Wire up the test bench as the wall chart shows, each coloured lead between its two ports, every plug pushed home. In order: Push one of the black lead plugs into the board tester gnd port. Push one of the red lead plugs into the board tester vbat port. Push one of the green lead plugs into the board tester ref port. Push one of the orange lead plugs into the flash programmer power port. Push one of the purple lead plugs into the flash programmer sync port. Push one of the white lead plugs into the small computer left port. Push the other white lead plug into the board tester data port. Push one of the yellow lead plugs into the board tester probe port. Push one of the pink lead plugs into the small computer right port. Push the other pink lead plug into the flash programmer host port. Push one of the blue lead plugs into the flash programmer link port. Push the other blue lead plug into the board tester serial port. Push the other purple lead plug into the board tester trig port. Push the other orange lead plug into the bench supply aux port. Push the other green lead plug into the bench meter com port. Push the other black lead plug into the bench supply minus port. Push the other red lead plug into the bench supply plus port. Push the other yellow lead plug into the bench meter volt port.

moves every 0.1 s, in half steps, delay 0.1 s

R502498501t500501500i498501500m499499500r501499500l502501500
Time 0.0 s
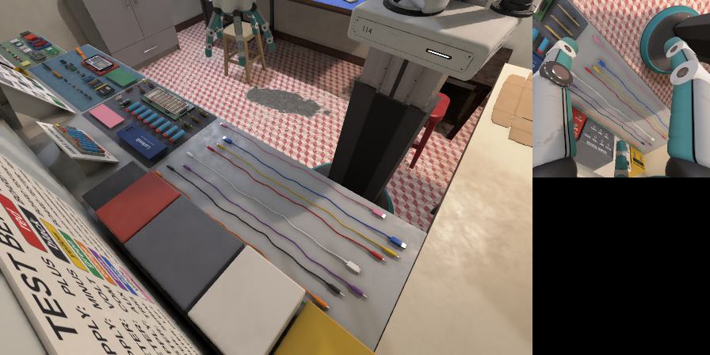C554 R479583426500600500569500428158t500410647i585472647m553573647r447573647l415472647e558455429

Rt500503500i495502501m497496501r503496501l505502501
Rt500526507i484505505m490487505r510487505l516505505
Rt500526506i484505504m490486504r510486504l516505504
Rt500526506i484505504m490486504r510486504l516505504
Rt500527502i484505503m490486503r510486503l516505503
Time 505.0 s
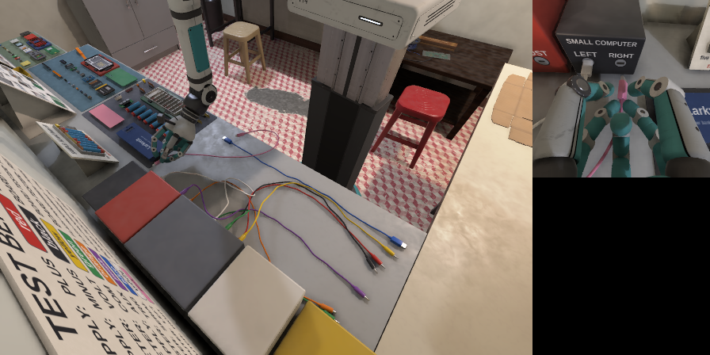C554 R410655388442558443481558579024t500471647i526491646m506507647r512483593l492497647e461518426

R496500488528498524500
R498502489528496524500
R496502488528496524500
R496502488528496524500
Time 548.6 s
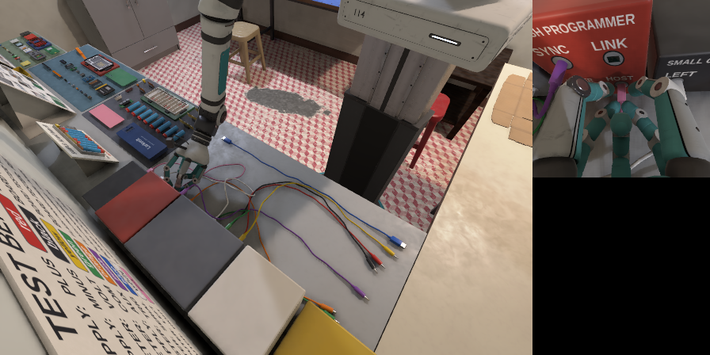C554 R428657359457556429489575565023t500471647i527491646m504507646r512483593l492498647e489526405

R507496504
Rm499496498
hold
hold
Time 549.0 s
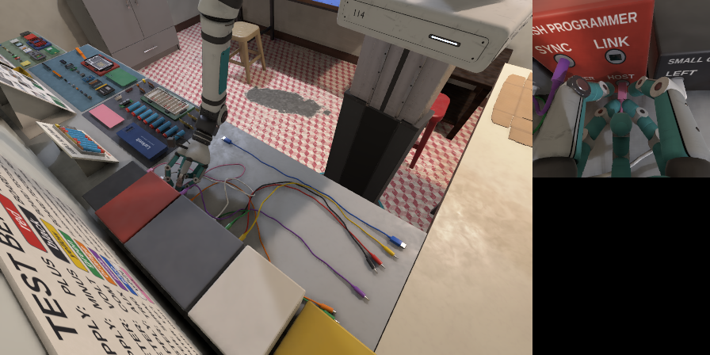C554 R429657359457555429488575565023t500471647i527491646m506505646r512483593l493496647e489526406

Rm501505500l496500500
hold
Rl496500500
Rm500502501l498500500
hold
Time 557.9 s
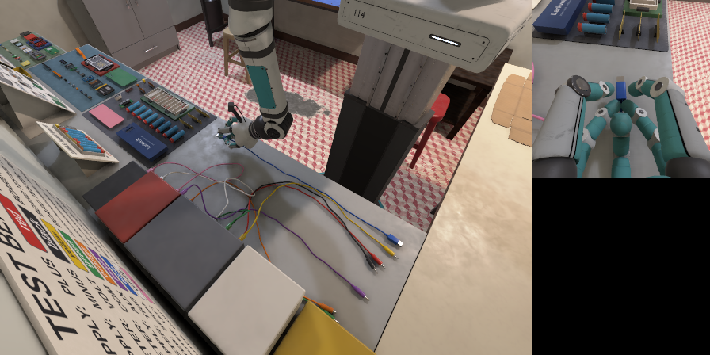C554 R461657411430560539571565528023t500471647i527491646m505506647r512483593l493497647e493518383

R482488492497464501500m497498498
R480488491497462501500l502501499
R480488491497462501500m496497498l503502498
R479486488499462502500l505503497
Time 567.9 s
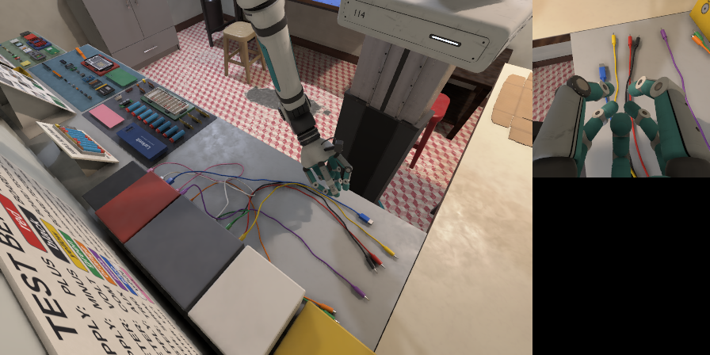C554 R546647345546565440421561506025t500471647i527491646m507510647r512483593l488496646e498507375

R553526476500484500500
R537518485500490500500
R525512494
R511504498
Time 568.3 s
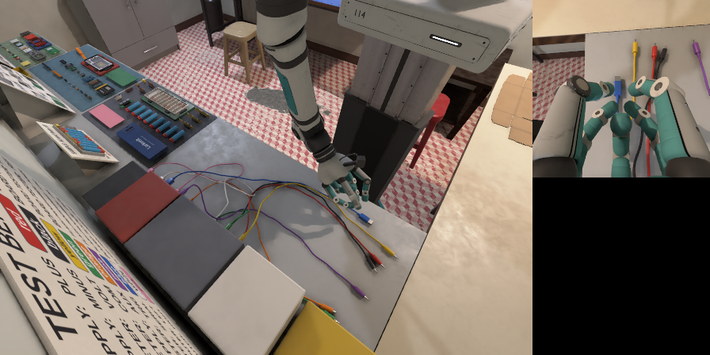C554 R558653340553565446421561496025t500471647i527491646m507510647r512483593l488496646e505514360

hold
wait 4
R499500502
hold
hold
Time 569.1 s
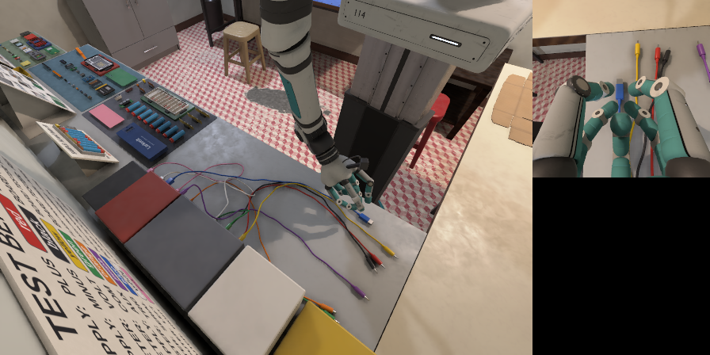C554 R559654339553565446421561496025t500471647i527491646m507510647r512483593l488496646e506515359

hold
R504512501502498501500
R509526499503498503500
R511536498
R510536495502498501500
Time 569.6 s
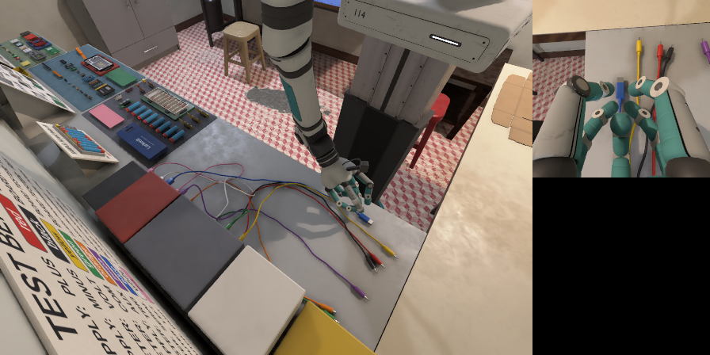C554 R560657339553566447420560496025t500471647i527491646m507510647r512483593l488496646e507517357

R508528494
R508516496
R504508499
R502506501
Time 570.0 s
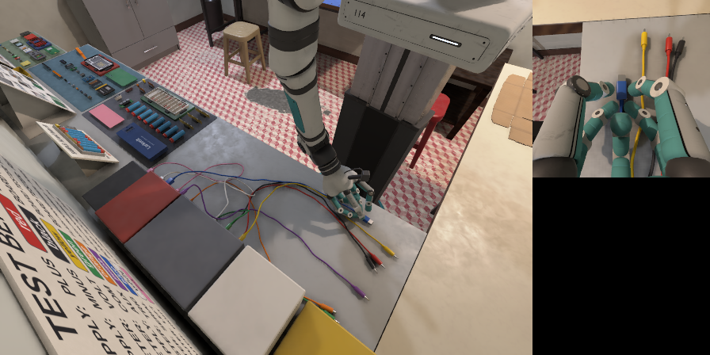C554 R562664338554567448420560496025t500471647i527491646m507510647r512483593l488496646e509523354

hold
Rm500503501l498501501
Rm499505502l496503502
Rm499507502l496504502
Rm493500499l502506499
Rm493500499
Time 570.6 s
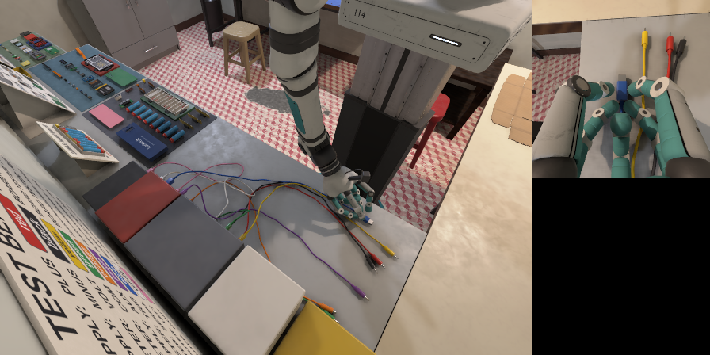C554 R562664337553567448420560496025t500471647i527491646m507508646r512483593l490496646e509524354

Rl502506499
Rm494500499l502506499
hold
Rm494500499
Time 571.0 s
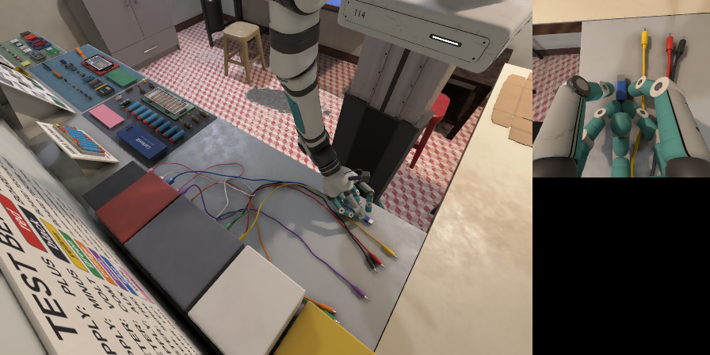C554 R562664337553567448420560496023t500471647i527491646m505507646r512483593l492497646e509524354

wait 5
R501496503
R501490503
R502480501m499497498l503500498
R501472503m500494498l504498498
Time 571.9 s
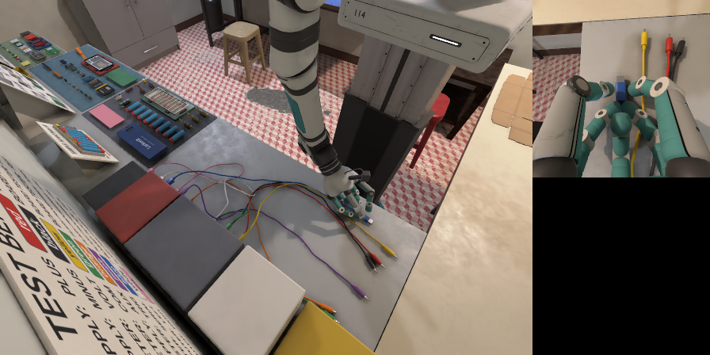C554 R562663337553567448420560496024t500471647i527491646m503509647r512483593l491500647e509523354

R499474502m500495498
R499482502m499498499
R501490503l502502499
R501496503
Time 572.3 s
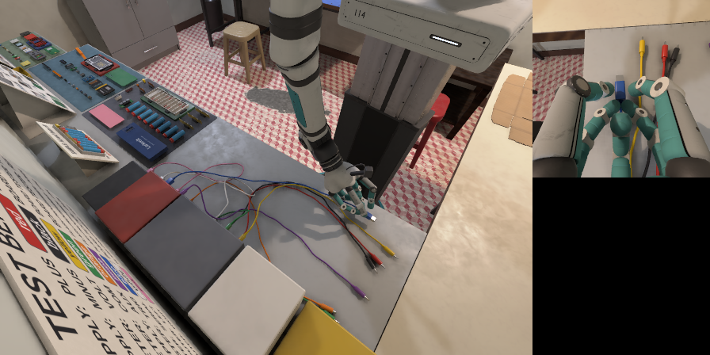C554 R562658337553567448420560496023t500471647i527491646m505506646r512483593l492496646e509518354

hold
hold
hold
R499498502499504502500
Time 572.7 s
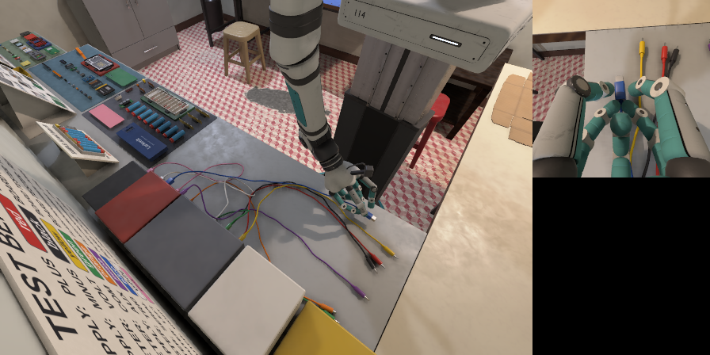C554 R562658337553567448420560496023t500471647i527491646m505507647r512483593l492497647e509518354

R496496501500508500500
R491494501500514500500
R489492501498520499500
R487492500498528499500
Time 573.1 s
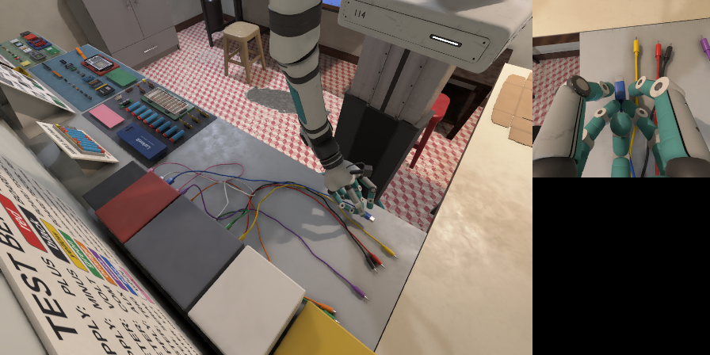C554 R561657337549567444420560502023t500471647i527491646m505507647r512483593l492497647e509517355

R484490499498532499500
R482488498498534499500
R480488495496536499500
R482490496496538499500
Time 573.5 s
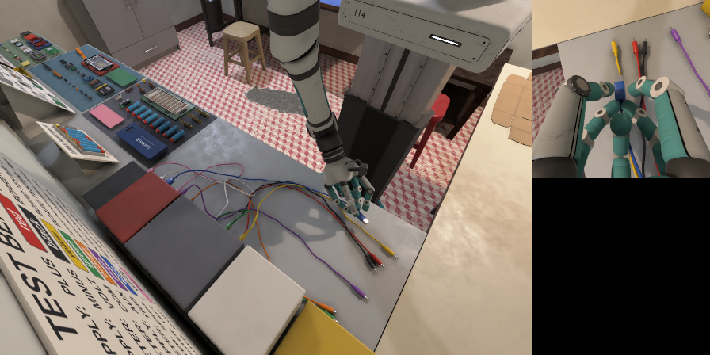C554 R556655336535566434423561520023t500471647i527491646m505507647r512483593l492497647e507518357

R482490498498538499500
R480488497498538499500
R478486497498538499500
R473486499497538501500
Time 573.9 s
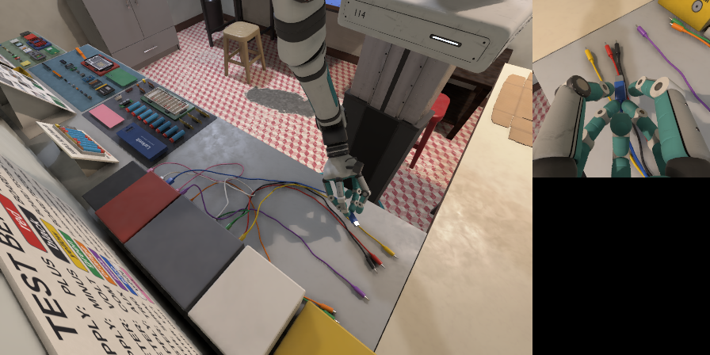C554 R552653334516565425432562540023t500471647i527491646m505507647r512483593l492497647e508520355

R465484503497538501500
R459482509496538501500
R450480510497538501500
R443478512503538499500
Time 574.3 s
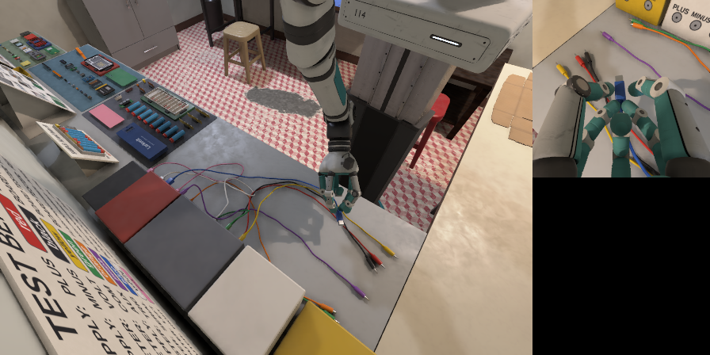C554 R543650335494563423446563556023t500471647i527491646m505507647r512483593l492497647e511520352

R439474513507536498500
R436474514504538499500
R435476516502538501500
R433478517499534502500
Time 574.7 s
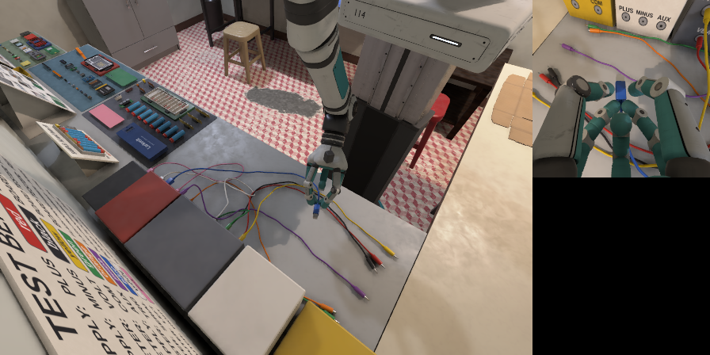C554 R529645337474566429464561570023t500471647i527491646m505507647r512483593l492497647e511513352

R430480518497532501500
R425482521497528501500
R422486524499524502500
R419490527494518504500
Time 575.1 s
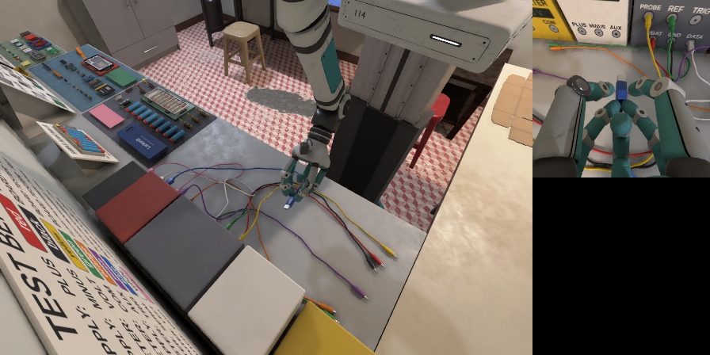C554 R513641341459565436480562576023t500471647i527491646m505507647r512483593l492497647e508507357

R418492531491514508500
R413492531494512506500
R411494531497512503500
R411496525499510502500
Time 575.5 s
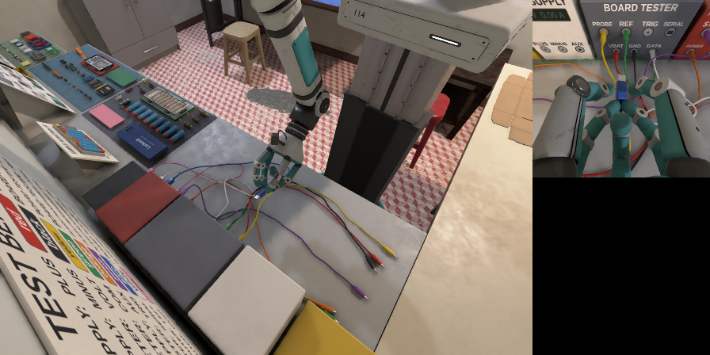C554 R494640347450560438486565575023t500471647i527491646m505507647r512483593l492497647e500505371

R414498517500508500500
R416500503500506500500
R418504493500504500500
R424508480500504500500
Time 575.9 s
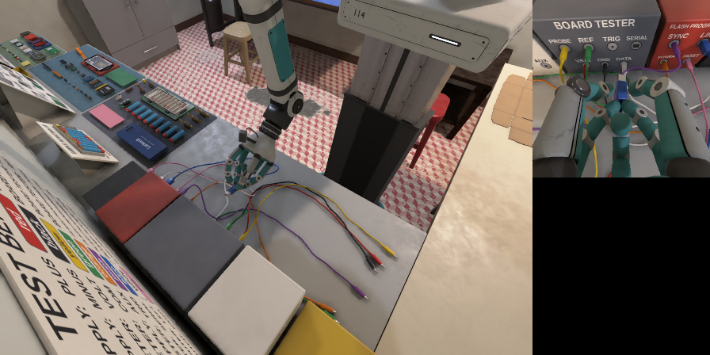C554 R475640349447560441490565575023t500471647i527491646m505507647r512483593l492497647e496502381

R433508475
R450508474
R463504479
R475502485
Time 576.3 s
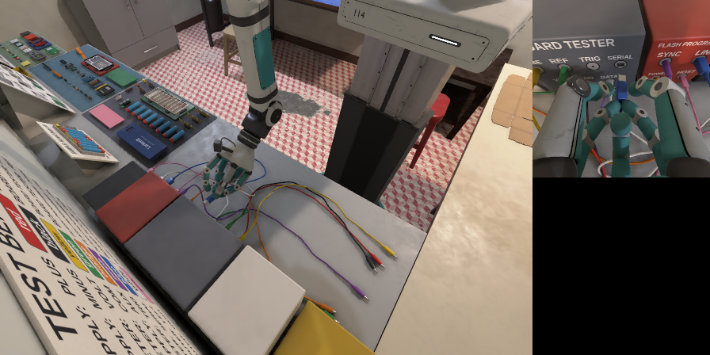C554 R462642343446560441491565575023t500471647i527491646m505507647r512483593l492497647e496502381

R486500491
hold
hold
R502498501
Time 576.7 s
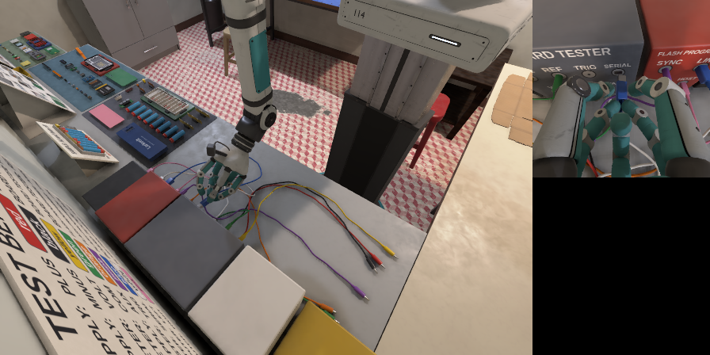C554 R459642341446560441491565575023t500471647i527491646m505507647r512483593l492497647e496503380

hold
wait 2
R502498501505498504500
R503498499512498508500
R503498497520496515500
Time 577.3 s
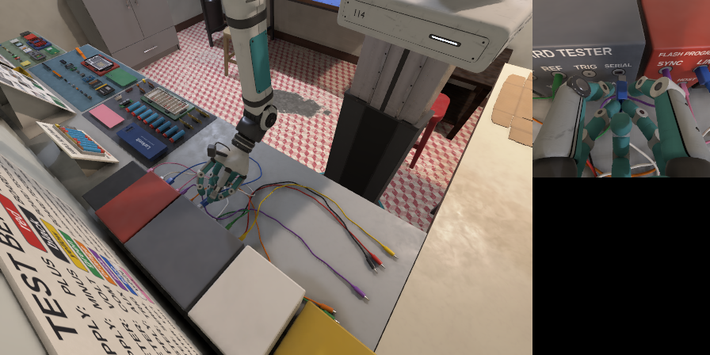C554 R459642341445561443489563577023t500471647i527491646m505507647r512483593l492497646e497503379

R503498497526496522500
R503498497528496522500
R502498494528494522500
R501498496523494519500
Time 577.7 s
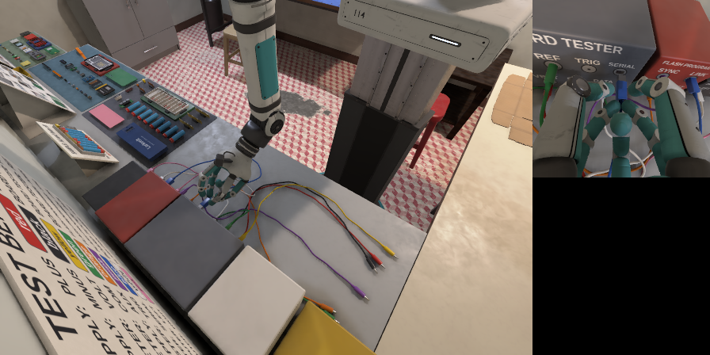C554 R459642340438562452478545587023t500471647i527491646m505507647r512483593l492497646e500502373

R503500499515498512500
R502498501508500507500
hold
R501498503500500500500
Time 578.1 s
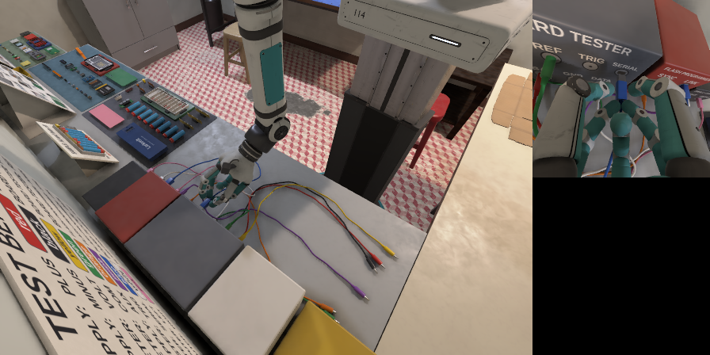C554 R459642340433561457473534590023t500471647i527491646m505507647r512483593l492497646e502502368

hold
hold
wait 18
R499498502496500494500
R499498502491500489500
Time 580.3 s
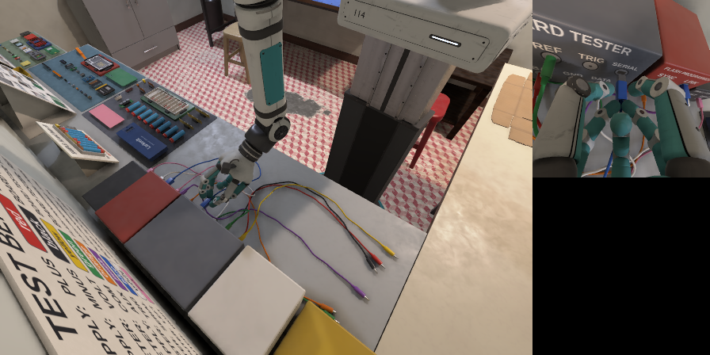C554 R459643340434561457473534590023t500471647i527491646m505507647r512483593l492497646e502502368

R497498501485500482500
R497500503481500475500
R497500503480502472500
R497498503480502472500
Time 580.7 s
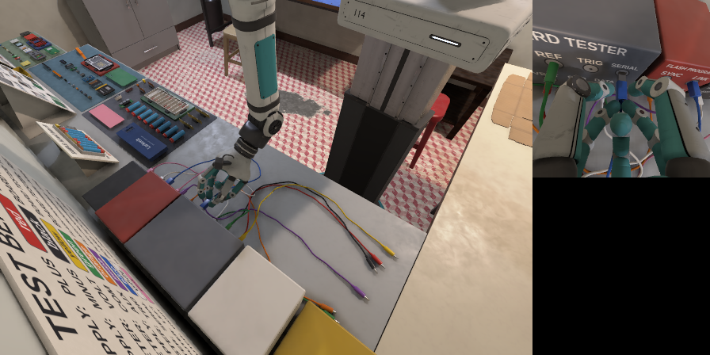C554 R459643340442565451478546586023t500471647i527491646m505507647r512483593l492497646e500500373

R499498504484500478500
R499498504491500484500
R499500502494500492500
hold
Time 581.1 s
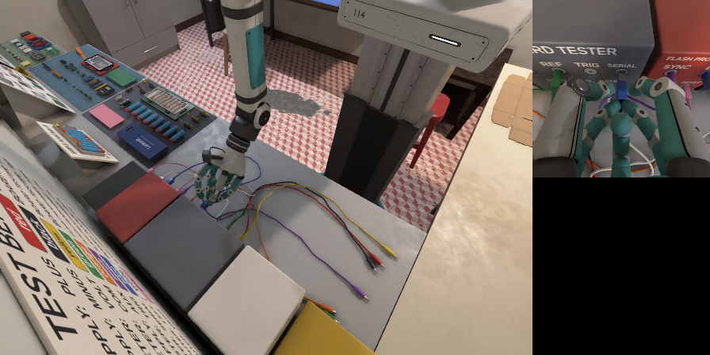C554 R458643340452568444488558581023t500471647i527491646m505507647r512483593l492497646e498499379

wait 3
R502498501
hold
R501498498
R499498497
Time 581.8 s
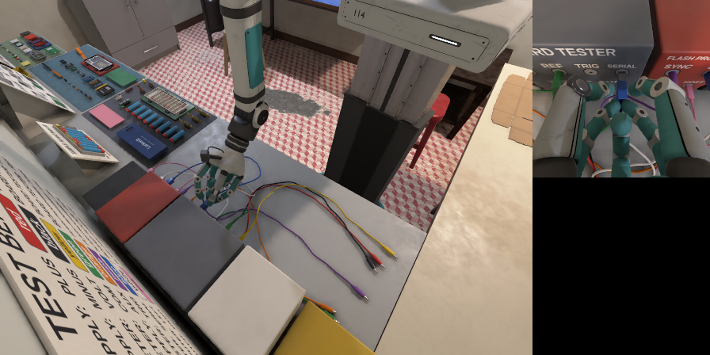C554 R458643340453568443489559580023t500471647i527491646m505507647r512483593l492497646e497499379

R498498495
R498498495
R497498497m498498498
R497498497m497495497l505501498
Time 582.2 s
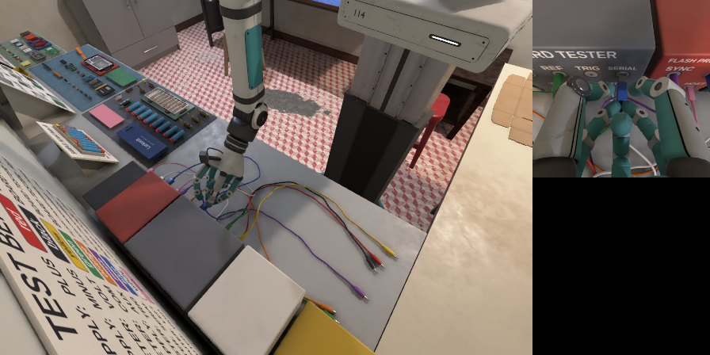C554 R458643339453568444489559580023t500471647i527491646m505507647r512483593l491498647e498499379

Rm497493496l507500497
Rm498493496l507499497
Rm498492496l508499496
Rl508499496
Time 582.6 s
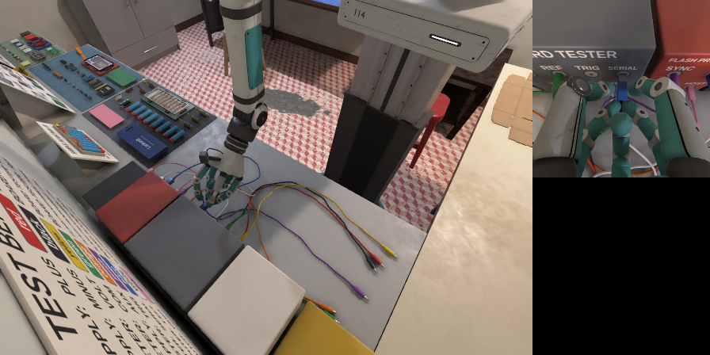C554 R458643339453568444489559580023t500471647i527491646m505507646r512483593l492497647e498499379

hold
R496496499
R498496499
R501496503
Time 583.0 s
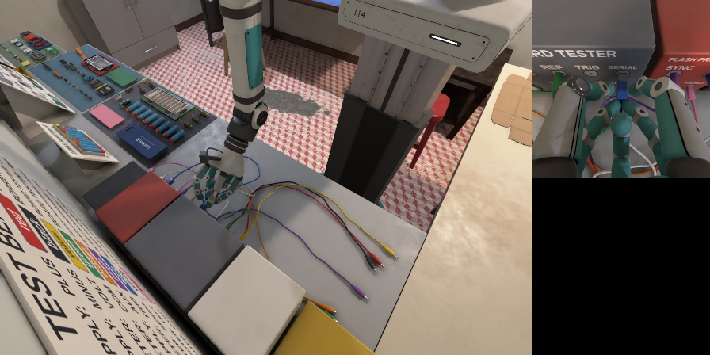C554 R458643339453568444489559580023t500471647i527491646m506506646r512483593l493496646e498499379

R502498505
R504498506
R506498506m494502499l500504499
Rm494501498
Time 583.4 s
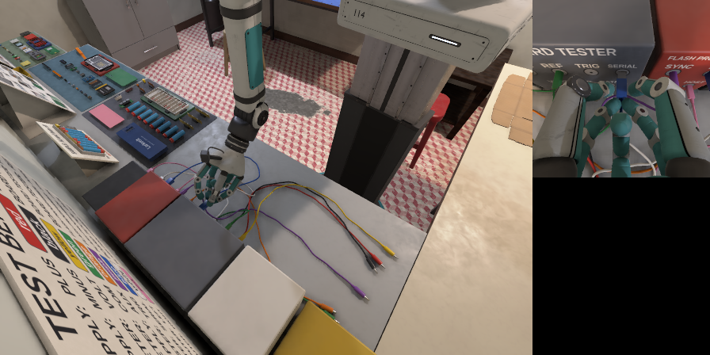C554 R458643340453568444489559580023t500471647i527491646m507504646r512483593l495494646e497499379

Rm494501498
Rm497499499
Rm498498499l502501499
Rm499498499
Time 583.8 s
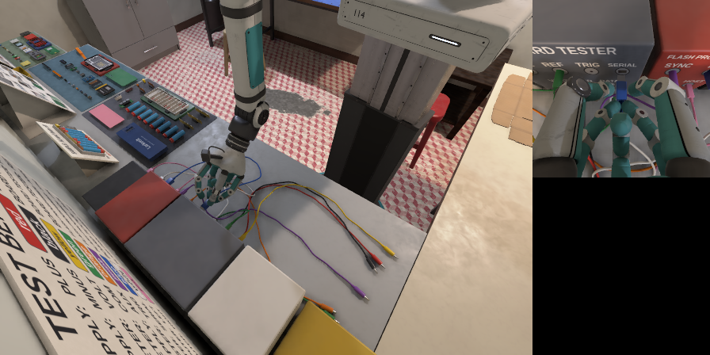C554 R459643340453568443489559580023t500471647i527491646m505507646r512483593l492498646e497499379

hold
hold
hold
R502494501
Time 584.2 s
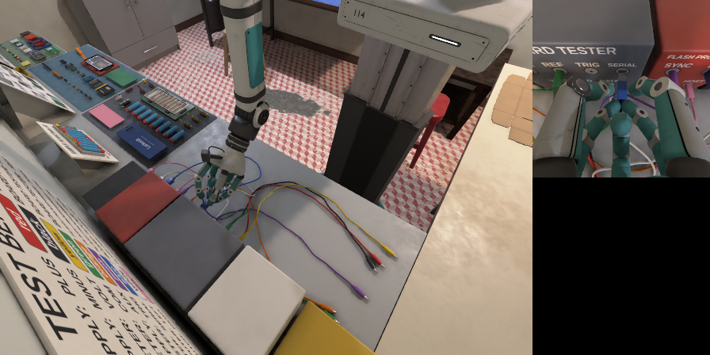C554 R459643340453568443489559580023t500471647i527491646m505507646r512483593l492497647e497499379

R499490502
hold
hold
R502498501
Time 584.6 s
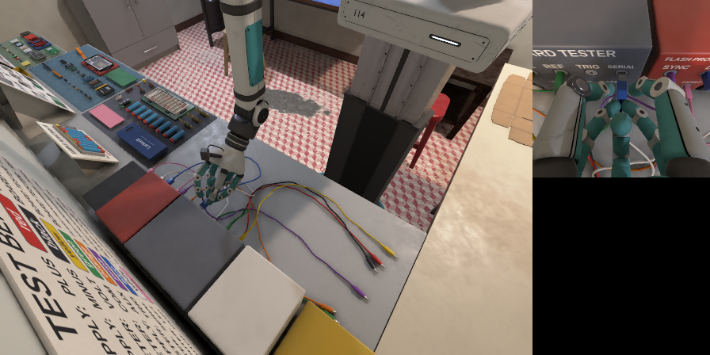C554 R458642340453568444489559580023t500471647i527491646m505507646r512483593l492497647e498498380

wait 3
R502500501
R500502500
R499502497
R499502497
R499500497
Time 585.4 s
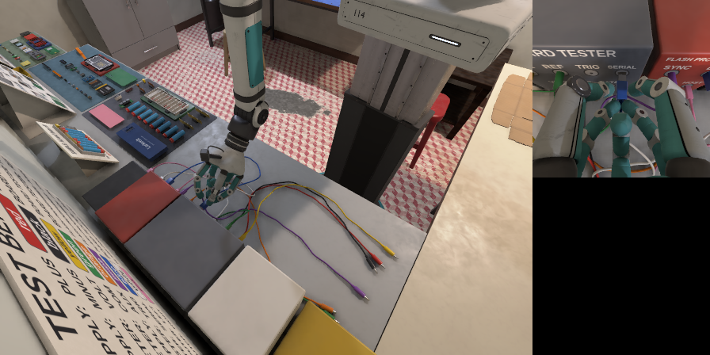C554 R458643340453568443489559580023t500471647i527491646m505507646r512483593l492497647e498499379

R498498495
R498498495
R497498497m498497498
Rm497495497
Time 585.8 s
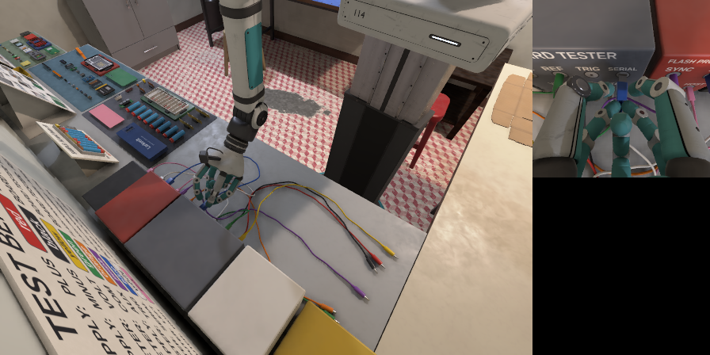C554 R458643339453568444489559580023t500471647i527491646m505507647r512483593l491498647e498499379

Rm497494496l506500497
Rm498493496l507500497
Rm498492496l507499496
Rl508500496
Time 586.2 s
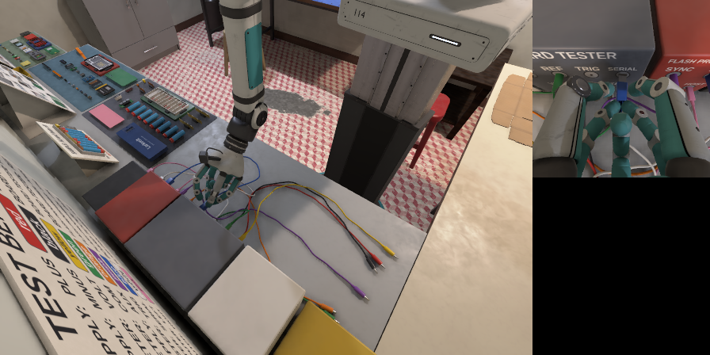C554 R458643339453568444489559580023t500471647i527491646m505507646r512483593l491497647e498499379

hold
R498496499
R501496503
R504498506
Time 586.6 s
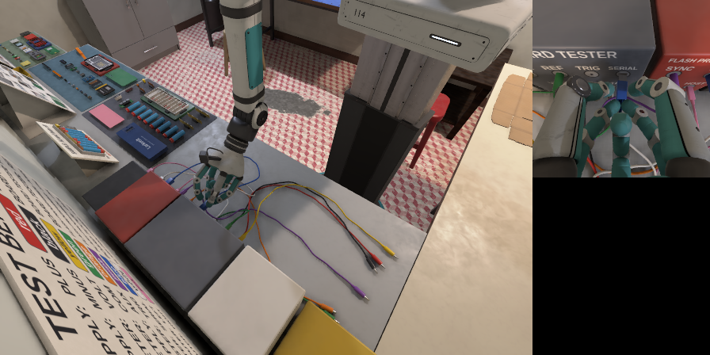C554 R458643339453568444489559580022t500471647i527491646m506505646r512483593l493496646e498499379

R506498508m495501499l501503499
R506498506m494501498
Rm493500498
Rm497499499l502502499
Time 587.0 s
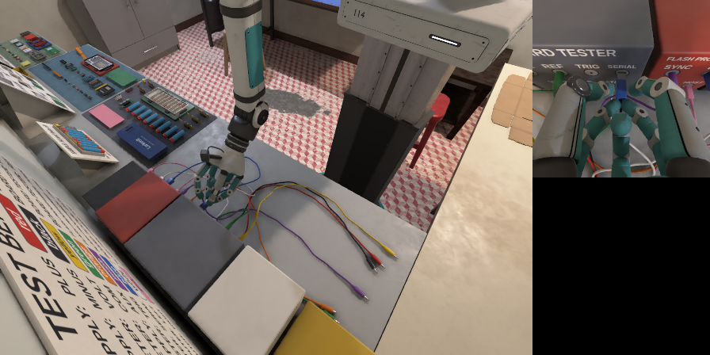C554 R458643340453568443489559580022t500471647i527491646m505506646r512483593l492496646e497499379

Rm498499499
Rm499498499
R501498503
hold
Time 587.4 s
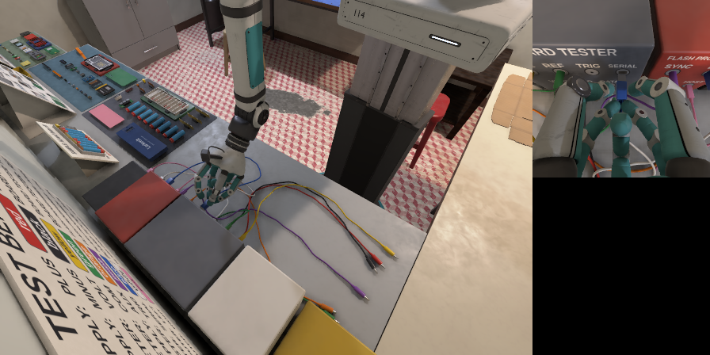C554 R459643340453568443489559580023t500471647i527491646m505507647r512483593l492497647e497499379

hold
hold
R500496500
R498494499
hold
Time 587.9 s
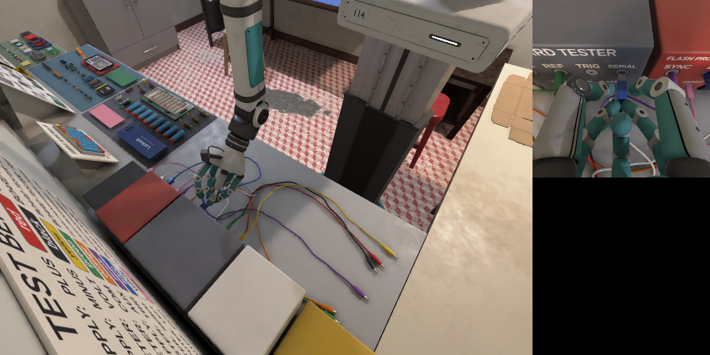C554 R458643340453568443489559580023t500471647i527491646m505506647r512483593l492497647e498499379

R498498499
R499498497
R498498495
R498498495
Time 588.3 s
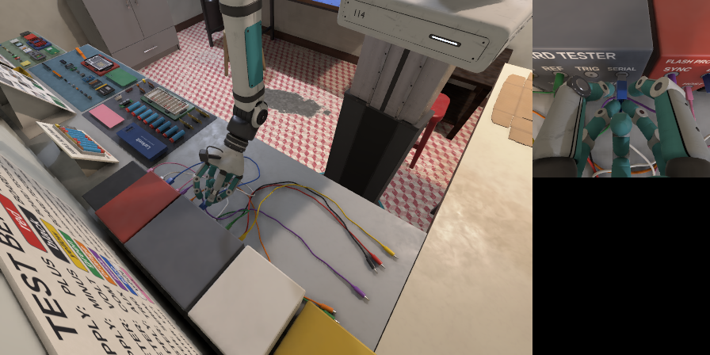C554 R458642339453568443489559580023t500471647i527491646m505506647r512483593l492497647e498499379

R499498497
R499498497m497497497
Rm497496497
R498498499m496494496
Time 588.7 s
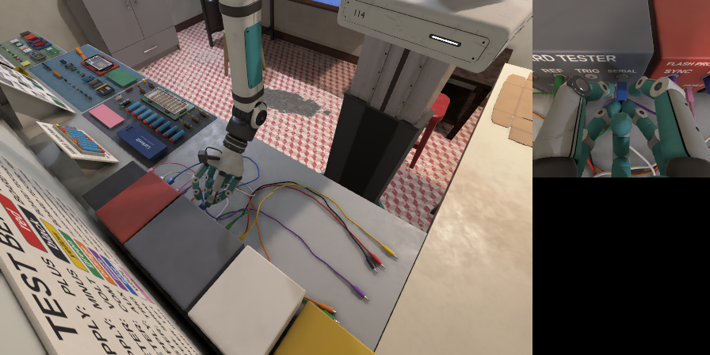C554 R457642339453568444489559580023t500471647i527491646m505507646r512483593l492498647e498499379

hold
Rm497493496
Rl505501497
R497498497494500506500l507501496
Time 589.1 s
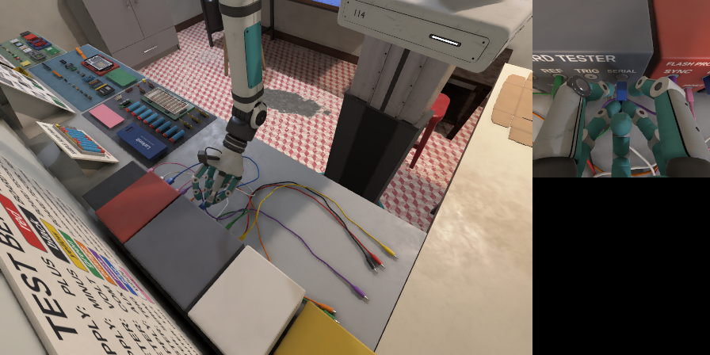C554 R457642339453568444489559580023t500471647i527491646m505507646r512483593l492498647e498499379

R495498496488500511500m497493496l508501496
R492498493489500509500
R487496487
R486494487l508500496
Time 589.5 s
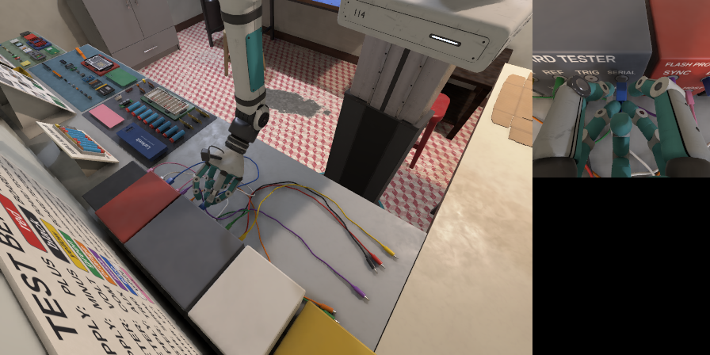C554 R457642338450562440486563577023t500471647i527491646m505507646r512483593l492497647e497502379

R489492488
R487490487l506500497
R486492487
R484494486l508499496
